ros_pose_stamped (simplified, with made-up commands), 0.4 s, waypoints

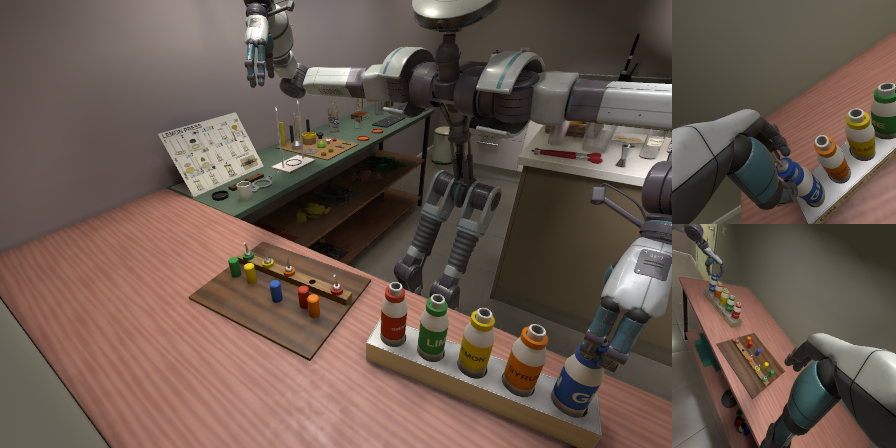R 538 -363 516, 0 0 -100, 74 68 0, 119, tips 21 -14 152, 30 130 154, 6 130 155. L 587 644 222, 3 -2 -100, -98 -17 -3, 44, tips 21 -26 153, 33 -90 154, 9 -91 154. Base. Camera 1130 661 677, -55 -66 -52, -75 66 -4
right_pose: {position: {x: 0.5385, y: -0.3634, z: 0.5163}, orientation: {x: 0.403, y: 0.915, z: 0.000, w: 0.000}}
right_gripper: {position: 0.1190}
right_thumb: {thumb_x: 0.0213, thumb_y: -0.0136, thumb_z: 0.1519}
right_index: {index_x: 0.0299, index_y: 0.1296, index_z: 0.1536}
right_middle: {middle_x: 0.0058, middle_y: 0.1303, middle_z: 0.1545}
left_pose: {position: {x: 0.5867, y: 0.6441, z: 0.2224}, orientation: {x: -0.765, y: 0.644, z: -0.018, w: 0.005}}
left_gripper: {position: 0.0443}
left_thumb: {thumb_x: 0.0213, thumb_y: -0.0257, thumb_z: 0.1535}
left_index: {index_x: 0.0334, index_y: -0.0903, index_z: 0.1545}
left_middle: {middle_x: 0.0088, middle_y: -0.0906, middle_z: 0.1544}
base: {forward: 0.0000, left: 0.0000, turn_left: 0.000}

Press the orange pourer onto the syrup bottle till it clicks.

right_pose: {position: {x: 0.5386, y: -0.3631, z: 0.5159}, orientation: {x: 0.404, y: 0.915, z: -0.001, w: -0.003}}
right_thumb: {thumb_x: 0.0212, thumb_y: -0.0135, thumb_z: 0.1519}
right_index: {index_x: 0.0300, index_y: 0.1295, index_z: 0.1536}
left_pose: {position: {x: 0.5867, y: 0.6444, z: 0.2676}, orientation: {x: -0.765, y: 0.644, z: -0.023, w: 0.007}}
left_gripper: {position: 0.0434}
left_thumb: {thumb_x: 0.0216, thumb_y: -0.0262, thumb_z: 0.1536}
left_index: {index_x: 0.0333, index_y: -0.0898, index_z: 0.1545}
left_middle: {middle_x: 0.0088, middle_y: -0.0902, middle_z: 0.1544}
base: {forward: -0.0008, left: 0.0004, turn_left: 0.000}
